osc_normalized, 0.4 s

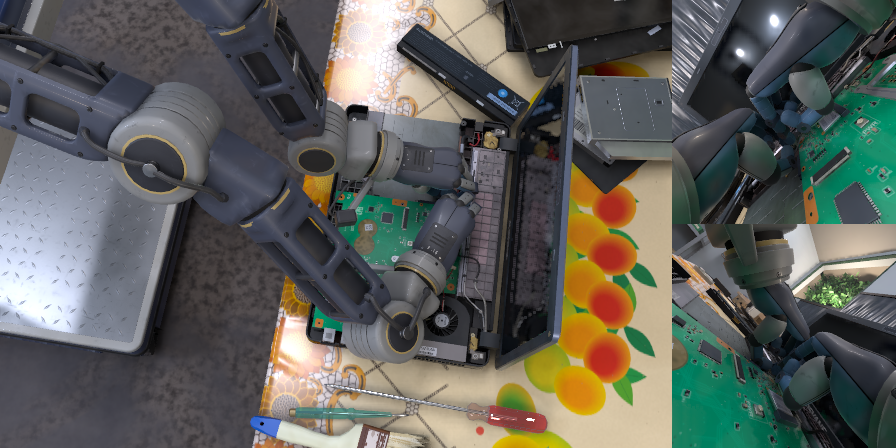R 868 -115 28, 28 63 -73, 29 66 69, 0, tips 17 37 67, 15 41 104, 5 37 63, -8 34 56. L 873 -98 18, 53 1 -85, -85 -2 -53, 0, tips 13 -33 90, 16 -44 93, 6 -37 55, -9 -35 49. Camera 790 -483 936, -8 33 -94, 99 16 -2

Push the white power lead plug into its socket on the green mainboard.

[0.001, 0.003, -0.004, 0.000, 0.000, 0.000, 1.00, 0.000, 0.000, 0.000, -0.001, -0.019, -0.007, -0.006, -0.002, -0.001, 0.000, 0.000, 0.000, 0.000, 0.000, 0.000, 0.000, 0.000, 0.000, 1.00, 0.000, -0.005, -0.006, 0.000, 0.000, 0.000, 0.000, 0.000, 0.000, 0.000, 0.000, 0.000]
